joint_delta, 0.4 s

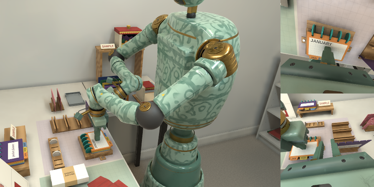R joints 51 31 -95 124 25 -111 -61, 421 -82 912, 81 4 -58, 14 -98 13, 24. L joints 64 15 -84 84 92 -102 -74, 440 33 847, -1 0 -100, 7 -100 0, 0. Torso joints 376. Base. Camera 628 980 1546, -33 -83 -44, -94 33 8

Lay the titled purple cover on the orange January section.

R476523666512716484600500 L501568506630405531409555
